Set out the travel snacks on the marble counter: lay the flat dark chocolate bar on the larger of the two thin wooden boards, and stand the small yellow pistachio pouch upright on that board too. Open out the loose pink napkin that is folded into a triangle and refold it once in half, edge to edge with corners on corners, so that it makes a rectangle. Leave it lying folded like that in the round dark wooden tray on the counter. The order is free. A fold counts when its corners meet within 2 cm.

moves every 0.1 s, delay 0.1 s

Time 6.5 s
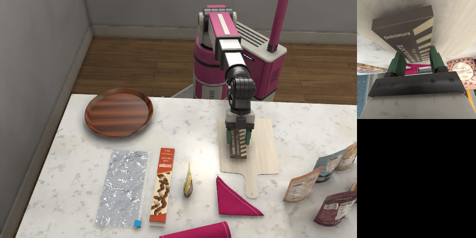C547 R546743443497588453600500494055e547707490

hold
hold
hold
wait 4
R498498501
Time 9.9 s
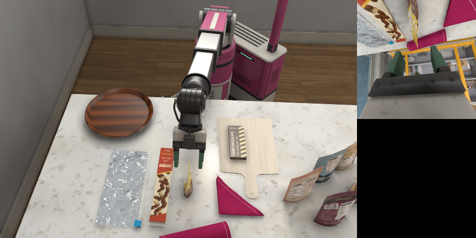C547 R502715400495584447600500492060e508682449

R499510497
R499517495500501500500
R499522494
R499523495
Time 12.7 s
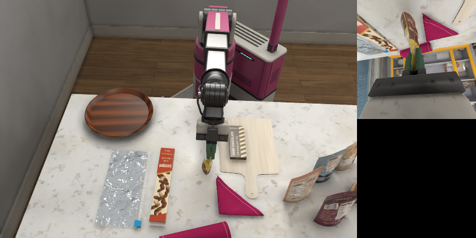C547 R523720415495585447600500492002e528687464

R541499536
R541499536500499499500
R540498537
R540498537500499500500
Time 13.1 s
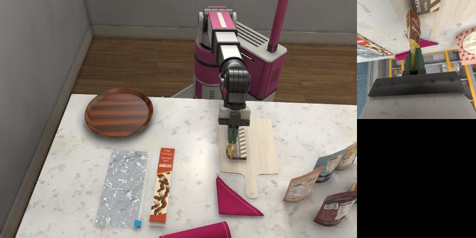C547 R544720432496584447600500492002e544687480

R540499536
R540499536500499500500
R541499536
R540500535
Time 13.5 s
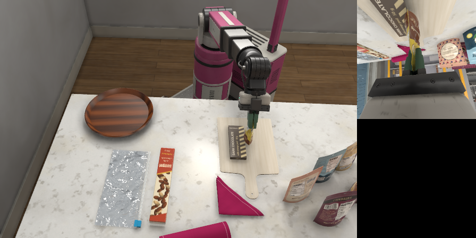C547 R562720447496584446600501493002e559688495

R536503532500499499500
R522513521
R509521509
R501518502
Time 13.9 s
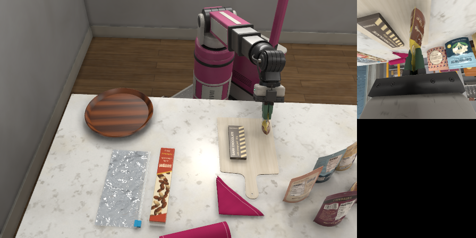C547 R571726455497584446600500494002e568693504

R499510501501500500540
R498503501501500500540
R499500500500500500540
R499499500500500500540
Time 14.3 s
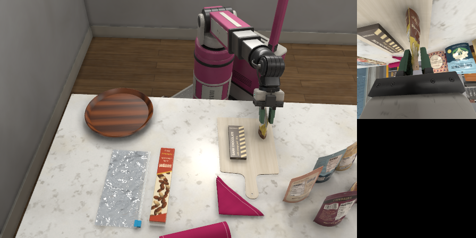C547 R571729455497585447600500494042e568696504

R499498500500500500528
hold
hold
hold
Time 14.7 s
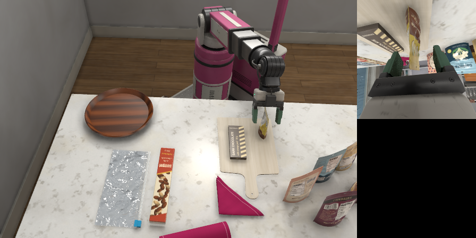C547 R571729455497585447600500494070e569696504

hold
hold
hold
R499488501500502498500
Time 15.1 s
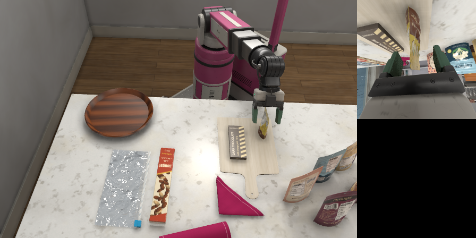C547 R571729455497585447600500494070e569696504

R498475501499504497500
R497461499499507495500
R496455496500510492500
R491467489500518486500
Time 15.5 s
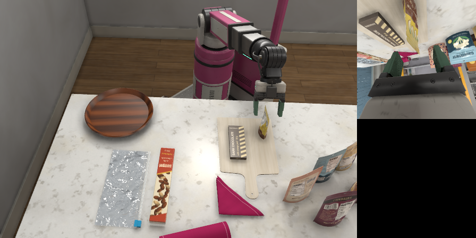C547 R570714454498585447598492484070e567683503

R484485482499527480497
R480502476500532476500
R477511472500533474500
R476515471501534474488
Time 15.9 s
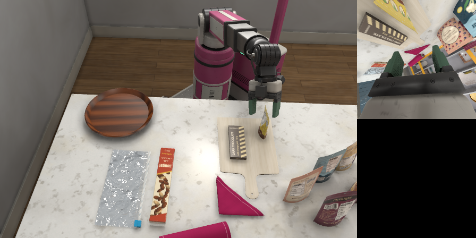C547 R561714443504584446569459440056e559682493

R475515472501534474476
R475514471502534474500
R475514472502534474497
R475514471503534474500
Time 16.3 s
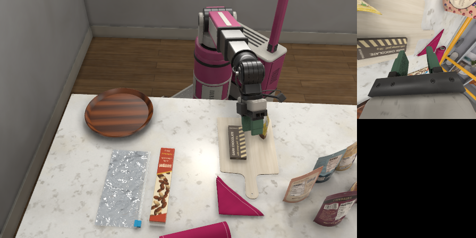C547 R552720432508583445519445419040e547688482

R476515472504534474500
R476514471504534474500
R476515472505534473500
R475514472505533473500
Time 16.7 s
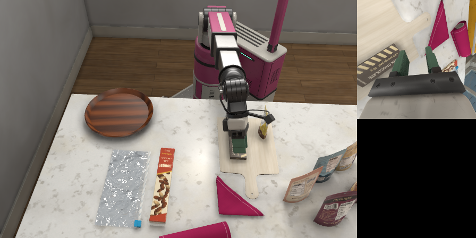C547 R540728417514582445449458424040e536694469

R476514472506533474500
R476514472507533474500
R477513473507532475500
R481511479505525481500
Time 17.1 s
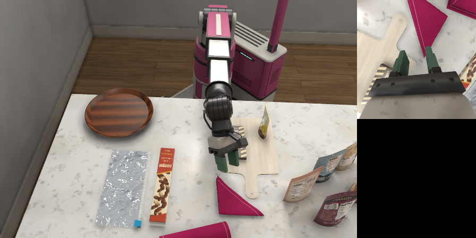C547 R532734407519581445413488452040e525701457

R488506486503516487500
R493502493502508493500
hold
R499499501
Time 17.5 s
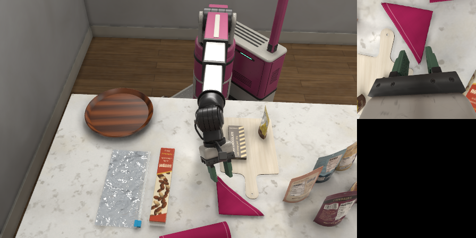C547 R528736403521581445406501466040e521702454

hold
hold
hold
R499503501
R499508501500501500500
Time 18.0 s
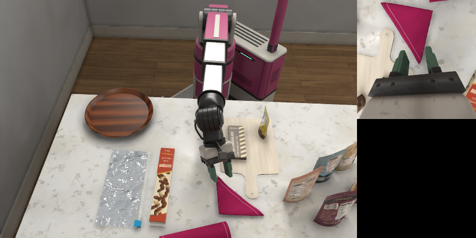C547 R528737403520581445406500466040e521703454

R499510501
R499510501
R499508501
R499505501500500500460
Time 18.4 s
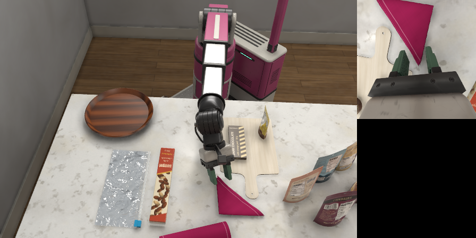C547 R528741403520581445406500467040e521707454

R499502501
R499501501
hold
hold
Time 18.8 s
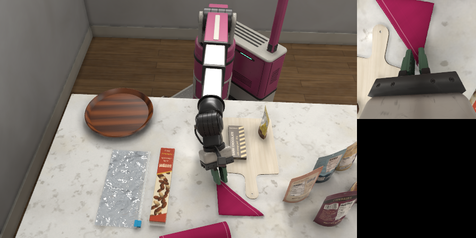C547 R528743403520581445406500467002e521708454

hold
hold
R498494503
R497489507
R493487514
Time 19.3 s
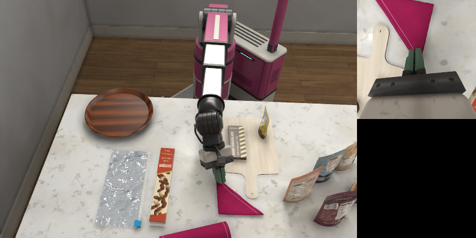C547 R528741404520581445406500467002e521707456

R489488521500499500500
R486491526
R485495528
R485494524501500501500
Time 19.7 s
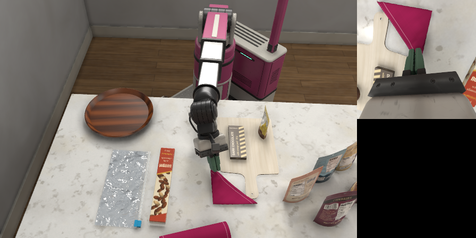C547 R522738416520581445406500466002e516704465

R487490517503500501500
R492479500506500503500
R496470485509500504500
R498468475512500504500
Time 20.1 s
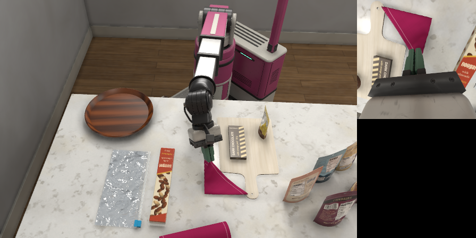C547 R519730416517586452406499466002e515695463

R498470473512500504500
R497475470512500504500
R496479467512500504500
R495484464511500504500
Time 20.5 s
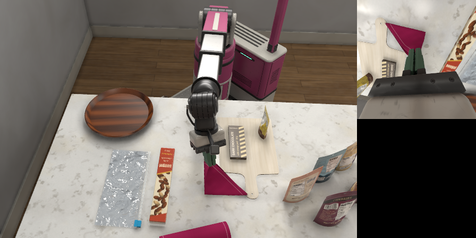C547 R518718401511595471406500466002e515681441

R493489463511500505500
R491495463511500505500
R489500463511500504500
R488506463512500504500
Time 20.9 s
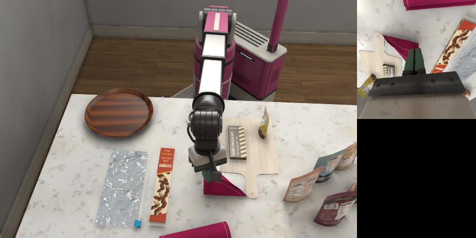C547 R514718384504599487406500466002e515676417

R488510464512500505500
R490515466513500505500
R492519468514500505500
R493523470512500505500
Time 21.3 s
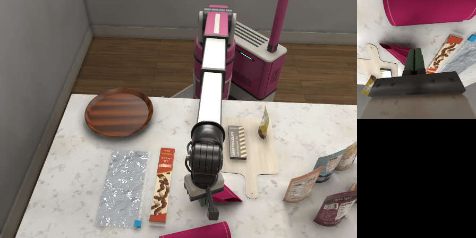C547 R510724371498600505406500466002e514681393

R494525474508500504500
R495520481505500502500
R497515488503500501500
R498507495
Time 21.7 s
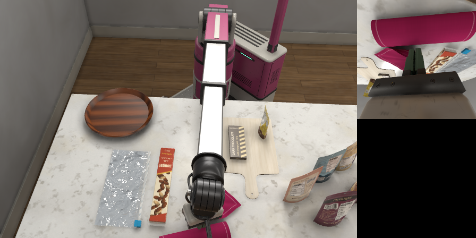C547 R509734362494599515406499466002e514691379

hold
hold
hold
R499498500500500500539
hold
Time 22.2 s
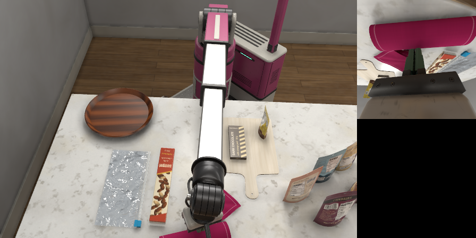C547 R508734362494599514406499466008e514691379

hold
hold
R500497501
R499489501500499500500
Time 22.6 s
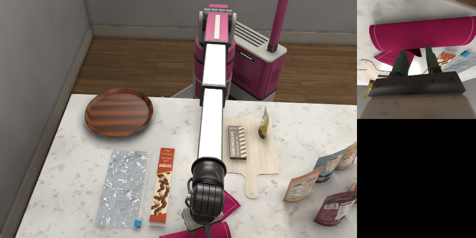C547 R508734362494599514406499466041e514691379

R500482502500495500500
R505482507500486502500
R513488513500478505500
R519499519501471507500
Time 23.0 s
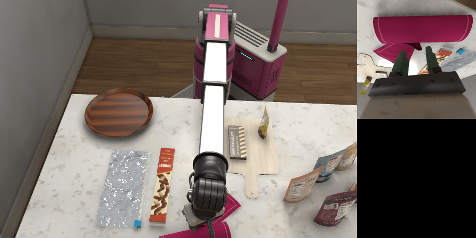C547 R510728364490599513412497453041e519685382

R523507523503466508500
R523511525505465508500
R524511524506465508500
R524511524508466509500
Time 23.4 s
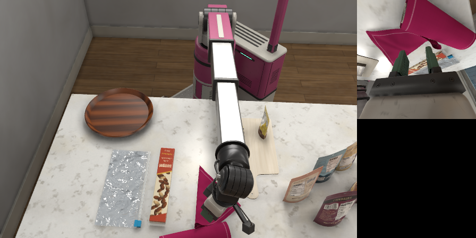C547 R521732374470595508452493413041e536691394

R524511523508468509500
R517508518507475507500
R511504512505483505500
R505501506503491503500
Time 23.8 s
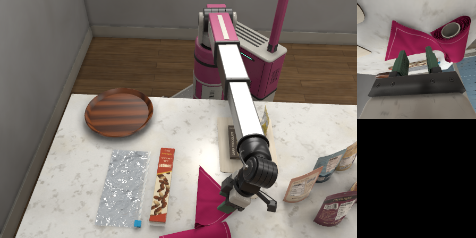C547 R529736381458591505486499401041e549697404

hold
hold
hold
R502503500
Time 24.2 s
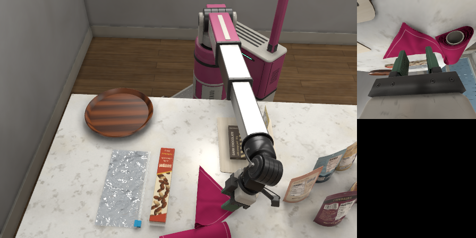C547 R530736382456590504491500400041e551698405

R505507499
R505511499
R503513499
R501510500
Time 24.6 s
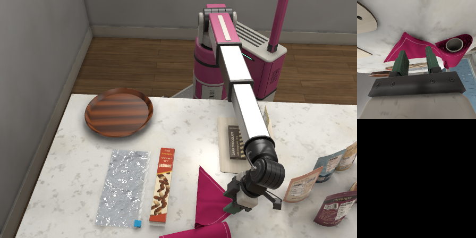C547 R532741382457590504491500400041e552702404

R500506500500500500460
R499503500
hold
R499499501
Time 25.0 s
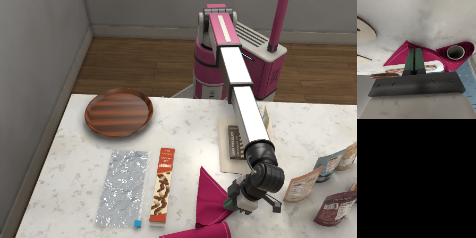C547 R532744381456590504491500400002e553704404

hold
hold
hold
R498493501500500499500
R497487502
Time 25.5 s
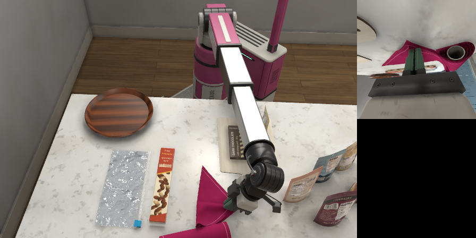C547 R532742382457590504491500400002e552703404

R496480503500500498500
R495476503499500498500
R495479503499500498500
R497485503
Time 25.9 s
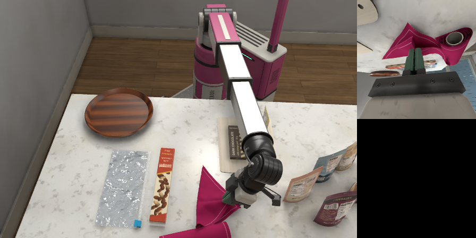C547 R531734383459591503491500400002e550695405

R498491502
hold
hold
hold
R496493500500500496500
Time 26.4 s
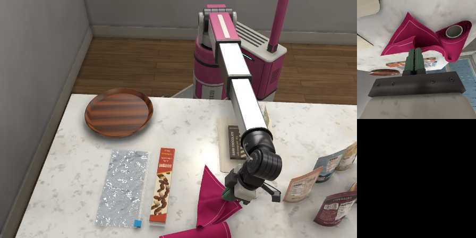C547 R530733383459591504491500400002e549694406

R493486500500500491500
R486480501499500484500
R481478502498500478500
R477480503498500474500
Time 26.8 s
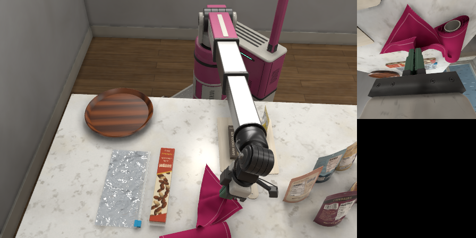C547 R525726383480598502491500400002e535684406

R475486502498501472500
R473490502497501471500
R472494503497500471500
R470498504498500471500
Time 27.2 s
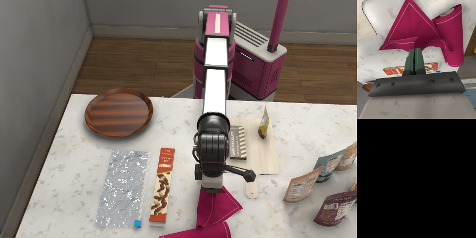C547 R516722384517599498490500400002e507681409

R469502503498500471500
R469507503497500472500
R469511503497500473500
R468514503498500474500
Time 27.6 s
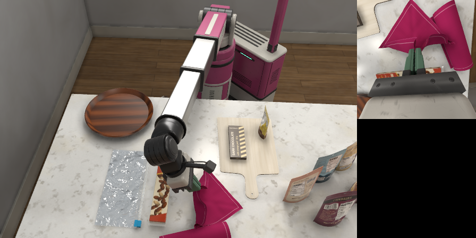C547 R503724386556583495491500400002e478691412

R468517503498500475500
R470520503498500480500
R471521503499500485500
R478517503499500490500
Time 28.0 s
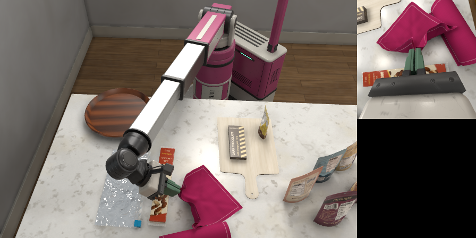C547 R490732387580560492491500400002e457709414

R485512502500500493500
R492505502
hold
hold
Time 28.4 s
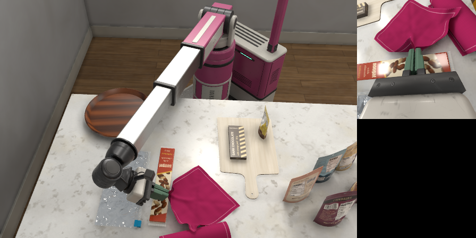C547 R484737387585553492491501400002e452715414

hold
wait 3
R501499500
hold
hold
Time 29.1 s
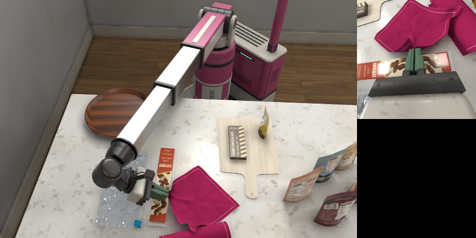C547 R485737387585553492491501400002e452715414

hold
R499498501499500500529
hold
hold
hold
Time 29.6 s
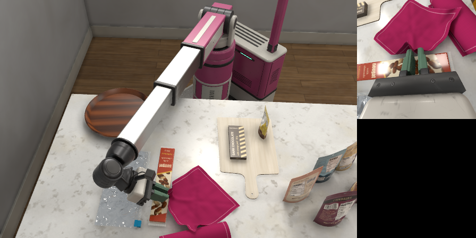C547 R485737387584553492491500400031e452715414

R498495501501501501500
R495487501503502503500
R496479502506504507500
R500472504509506512500
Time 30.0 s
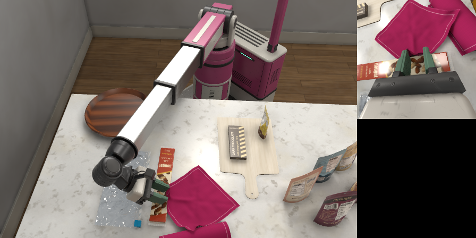C547 R484733387581558492487504401031e453709414

R513474508513510519500
R530483513517515525500
R542492516517519529500
R546499517515520529500
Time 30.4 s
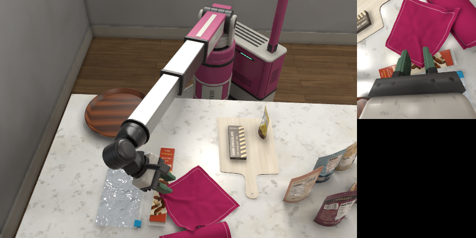C547 R493725391560580494468517407031e475691418

R546507517513520528500
R545514517510520526500
R543520516507519524500
R542525515505519524500
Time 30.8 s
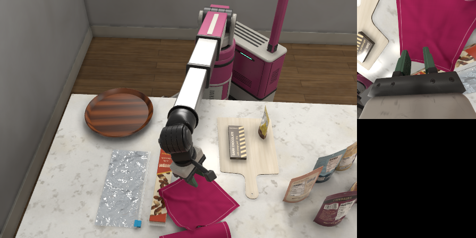C547 R513730398522597498435513425031e510690424

R533527512503515519500
R518529507501507509500
R505525503500502502500
R500516501
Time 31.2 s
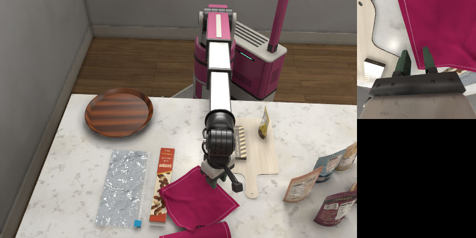C547 R524744402500600500421500438031e526700426

R499506500
hold
R499499501
hold
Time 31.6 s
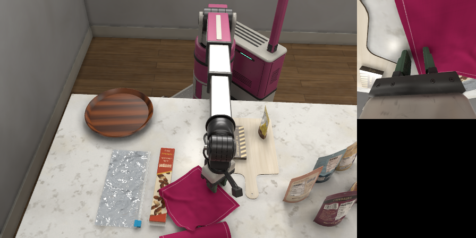C547 R525746402500600500421500438031e526702426

hold
R499498500
hold
R498498500
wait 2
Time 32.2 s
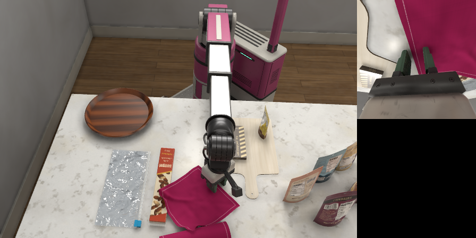C547 R524746402500600500421500438031e526702426

hold
R500500500
R501502500500499500500
R501503501
R500503501
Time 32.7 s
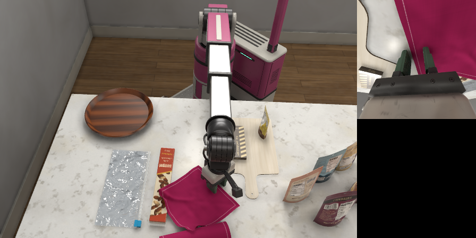C547 R525747402500600500422500438031e526703426

R500503501
R499499501
hold
hold
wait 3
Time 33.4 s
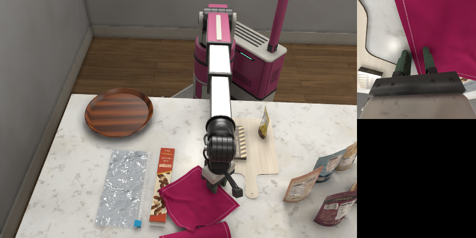C547 R525747402500600500422500438031e526703426

R500499500500500500485
R500500500500500500470
hold
hold
hold
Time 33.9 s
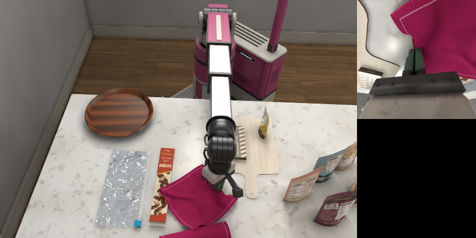C547 R525747402500600500422500438002e527703426

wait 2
R500495502
R500488505501499500500
R500478508501497500500
R500471511500495500500
